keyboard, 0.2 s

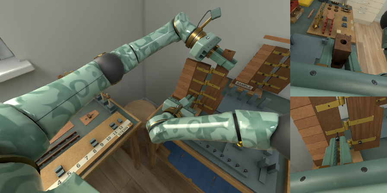R 186 370 351, 67 11 74, 74 1 -67, 7. L 270 206 348, 71 32 -62, -66 0 -75, 22. Base. Camera 482, 0 71 70, 100 0 0

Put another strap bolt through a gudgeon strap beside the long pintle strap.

R> r1 x7 L> x2
